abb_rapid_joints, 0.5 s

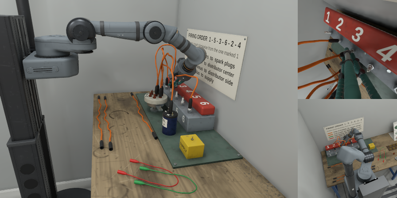R joints 37 -31 82 42 22 87 -116, 670 61 149, -5 71 -70, 88 -30 -36, 20. Torso joints 937. Base. Camera 174 -991 515, 29 88 -37, 95 -31 3
MoveAbsJ [37.1,-30.8,82.4,41.6,21.8,86.8,-116.1], vmax, fine, tool0;
g_MoveTo 19.6;
Set_torso [937.3];
Set_base [0.0,0.0,0.0];

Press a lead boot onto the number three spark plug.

MoveAbsJ [35.4,-29.2,84.9,39.8,22.1,86.2,-116.4], vmax, fine, tool0;
g_MoveTo 10.0;
Set_base [0.0,0.1,0.0];
